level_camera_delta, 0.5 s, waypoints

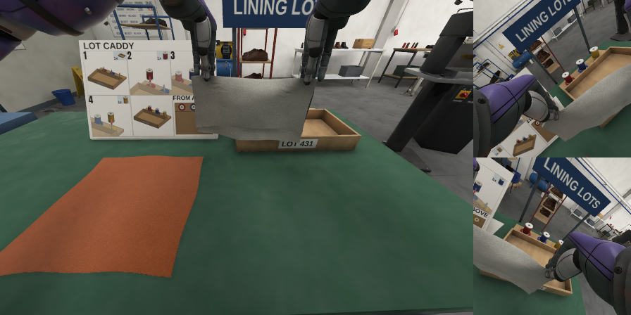R 146 61 362, 2 100 10, 19 -10 98, 0, tips 15 37 125, 21 50 126, 4 52 126, -12 47 121. L -64 61 401, 2 99 10, -19 10 -98, 0, tips 14 -38 126, 20 -52 126, 3 -49 126, -13 -47 122. Base. Camera 270, 0 60 80, 100 0 0

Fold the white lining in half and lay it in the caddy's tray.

R500500500t502522492i499488495m501494497r500500500 L500500500t503476491i500513495m501506497r500500500 B500500500
